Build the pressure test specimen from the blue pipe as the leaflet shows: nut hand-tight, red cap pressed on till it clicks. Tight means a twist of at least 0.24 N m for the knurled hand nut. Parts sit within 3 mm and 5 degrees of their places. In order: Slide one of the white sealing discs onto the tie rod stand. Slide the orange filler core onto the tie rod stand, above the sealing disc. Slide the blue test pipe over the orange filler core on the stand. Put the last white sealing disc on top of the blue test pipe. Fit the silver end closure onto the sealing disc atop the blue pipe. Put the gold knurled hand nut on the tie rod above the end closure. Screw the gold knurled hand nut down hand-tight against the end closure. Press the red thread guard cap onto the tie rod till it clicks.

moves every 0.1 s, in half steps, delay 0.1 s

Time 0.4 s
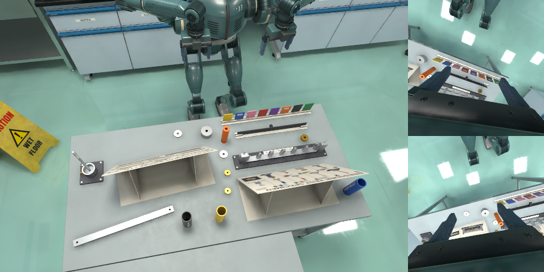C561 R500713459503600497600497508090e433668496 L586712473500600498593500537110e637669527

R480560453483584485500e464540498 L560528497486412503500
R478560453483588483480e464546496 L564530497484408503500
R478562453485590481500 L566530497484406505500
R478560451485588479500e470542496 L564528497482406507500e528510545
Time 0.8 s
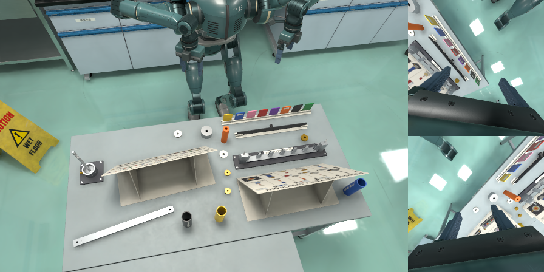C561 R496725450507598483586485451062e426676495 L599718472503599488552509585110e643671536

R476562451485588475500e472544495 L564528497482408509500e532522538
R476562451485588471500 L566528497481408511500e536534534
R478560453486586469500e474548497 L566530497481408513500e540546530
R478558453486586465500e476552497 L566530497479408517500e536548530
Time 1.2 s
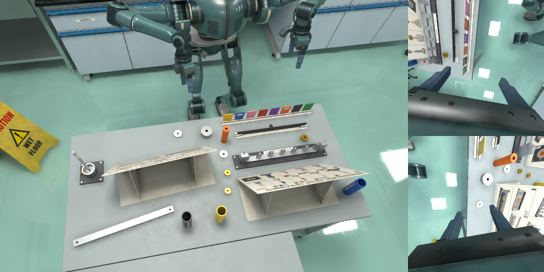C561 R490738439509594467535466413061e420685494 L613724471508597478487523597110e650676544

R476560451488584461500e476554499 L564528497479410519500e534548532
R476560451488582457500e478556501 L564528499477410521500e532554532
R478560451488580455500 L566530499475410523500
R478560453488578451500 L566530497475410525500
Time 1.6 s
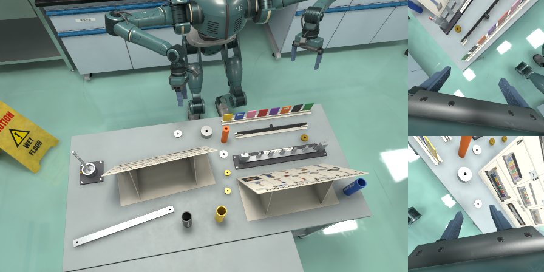C561 R485751429511587453469458415061e415696494 L626730471512594469428530563110e658686551

R476558453487576449500 L564528497475412527500
R474560451489576446500 L564528497473412527500
R476556453489572446500 L564528499473416527500
R478554455489570446500 L562526499471418527500
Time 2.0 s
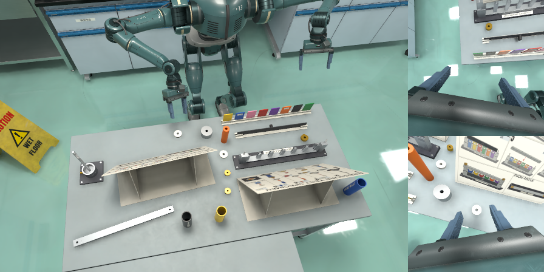C561 R480764419512579439418474450061e412705494 L640737470517590460402519502110e662697558

R480544463490556454500 L552522499477432523500
R485532473492540466500e506514492 L538516498483450517500
R491518484495524480500 L522508499491472510500
R498506494
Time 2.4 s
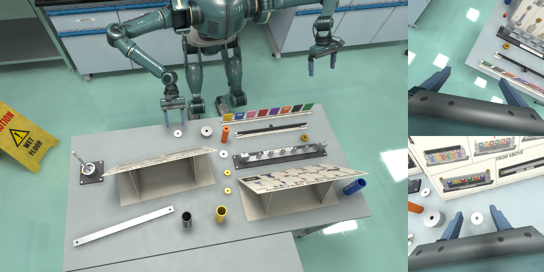C561 R476772412510571431401498484061e412711493 L650741470522587455409501458110e664705564

hold
L500500500500500500500
hold
R502514500
R506540498
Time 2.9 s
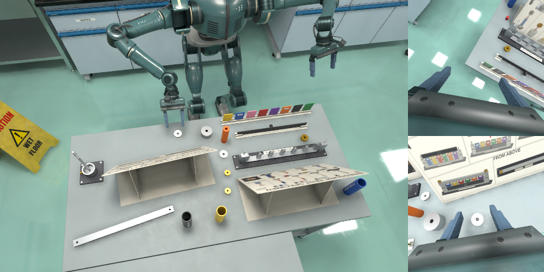C561 R476773412510571430401500486061e413711493 L651741470522587455410500455110e664705564

R508560498500502500500
R510566496
R508558498500500500500
R504548500
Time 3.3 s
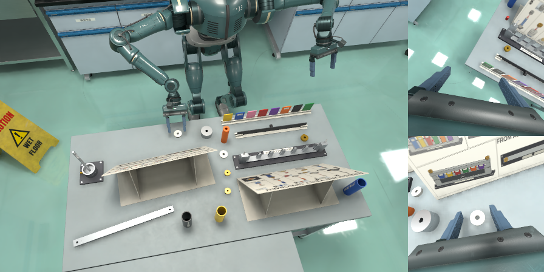C561 R478785411509571430401500487061e415714489 L651741470522587455410500455110e664705564

R502528500e502518496
hold
R496512502502500502460
R496506500500500502460
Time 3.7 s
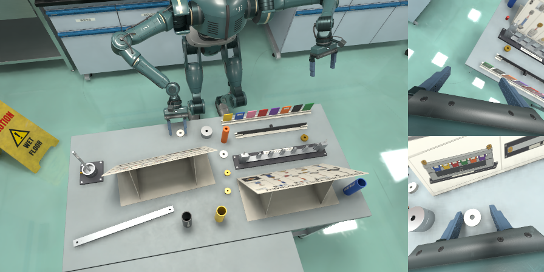C561 R478790412510571430401500487061e416718487 L651741470522587455410500456110e664706564

R498500500500500500460
R498500500500500500460
R498498498500500500460
hold
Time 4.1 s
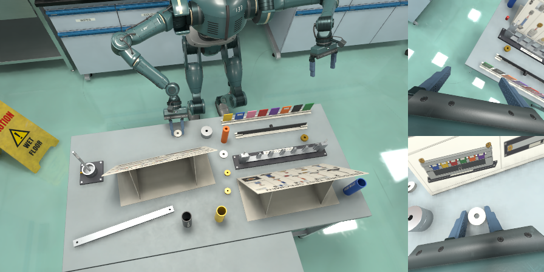C561 R478790412510571430401500486038e416718487 L650741470522587455410500456110e664706564

hold
R500500500
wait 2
R500478502
R496456504500502500500
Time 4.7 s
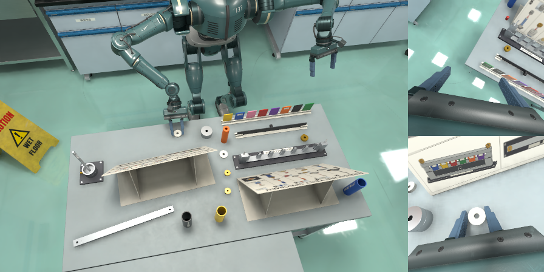C561 R478790412510571430401500487038e416718488 L650741470522587455410500456110e664706564

R485430511500504500500
R473418519500506500500
R461412528500508500500
R456414532500510500500e463486560
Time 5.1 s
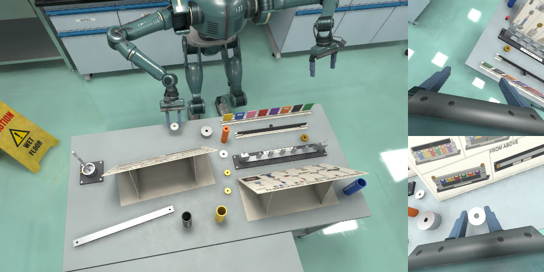C561 R474775414507570429401500490038e412715494 L650741470522587455410500456110e664706564

R454414534500512500500
R454412534500512500500
R454418532502510502500
R459426528502508502500
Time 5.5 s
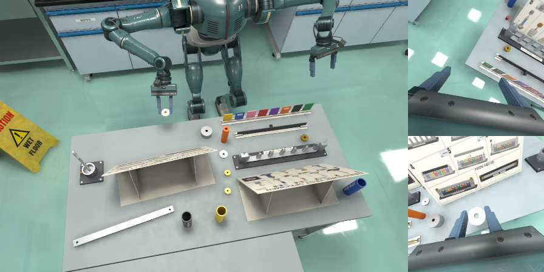C561 R464756422502570429400500498038e405714506 L651741470522587455410500456110e664705564

R467442522500508500500
R479460515
R488480507
hold
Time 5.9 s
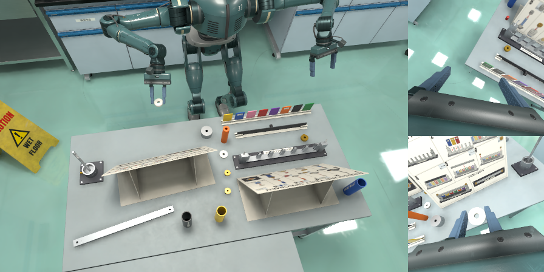C561 R458745426499571429400500502038e402715513 L650741470522587455410500456110e664705564

R500500500500502500500
hold
hold
hold
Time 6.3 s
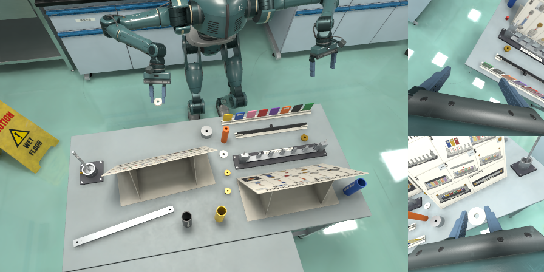C561 R458745426498571429400500503038e402715513 L650741470522587455410500456110e664705564

B506499497
B517496490
R500502496 B530493483
B541490477
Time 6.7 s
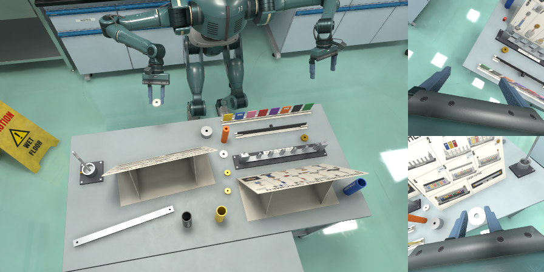C561 R456745423497570429400500505038e402715512 L649741464521587455410500457110e664705560

B550488472
B557485468
B563484465
B564483464
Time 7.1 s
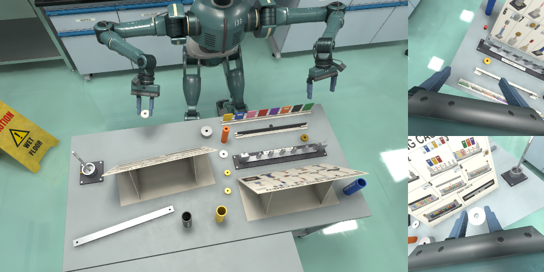C561 R443745407491571430401500513038e397715501 L639741431517587453406500465110e663705529

B563484464
B561484465
B555486468
B547488473
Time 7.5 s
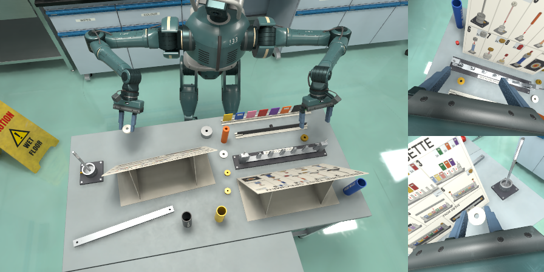C561 R426745389484571431403500523038e390715488 L623741393512587452403500475110e657705487

B538491479
B527494485
B514497492
hold
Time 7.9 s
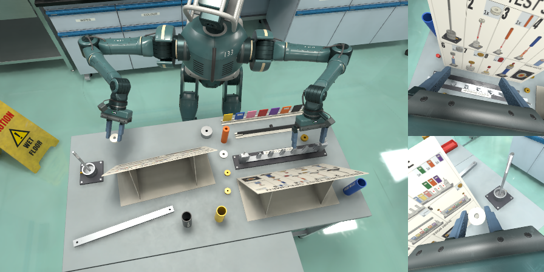C561 R416746380480571432404500529038e385715480 L613741373510587452402500480110e651705462

hold
hold
hold
hold
R479490492500504500500 L511480494500502500489
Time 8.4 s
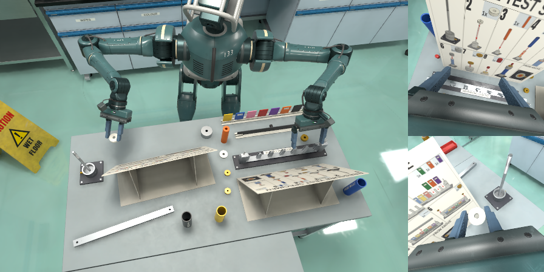C561 R416745381480571432404500529038e385715480 L613741373510587451402500481110e651705460

R455478483500508500500 L523458488498502501465
R431466474500512500500 L539438477497504499500
R414460467500516500500 L553428468496506499464
R407458465500516500500 L569428461496508499500
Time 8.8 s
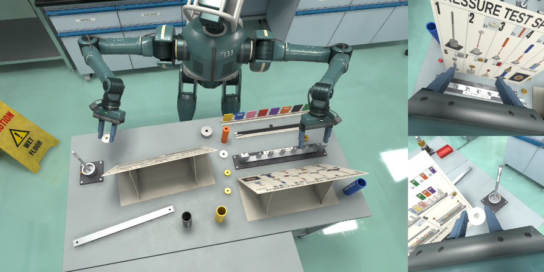C561 R407741378476571433406500534038e385715479 L618734370509586450402500482089e651704460

R414458467500516500500 L579440457496508499500
R433466476498512501500 L585458451496506499500
R455476483499510503500 L590470447496506499500e490480482
R474488492 L596482446496506499500e488480477
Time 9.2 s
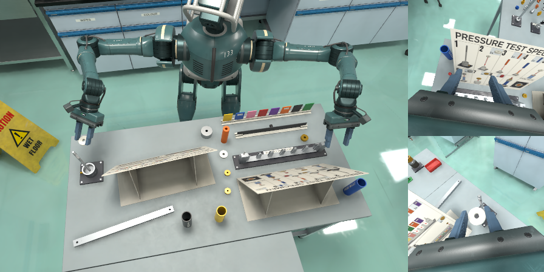C561 R390733371470571436410501544038e385713476 L633721361506585447401499488062e650701458

R492496496500502500500 L596492446496506499500e485480473
L594510446495506497500
L590526447493508498500
L583550452493508498500
